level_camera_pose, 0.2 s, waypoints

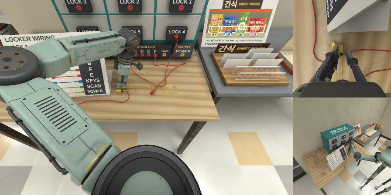R -131 525 489, -24 97 -2, -5 1 100, 22. Base. Head 0 53. Camera 565, 0 80 60, 100 0 0
R467631372476597498495501600022 B500500500 E500500

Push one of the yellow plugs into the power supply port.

R467635372476597498496501600021
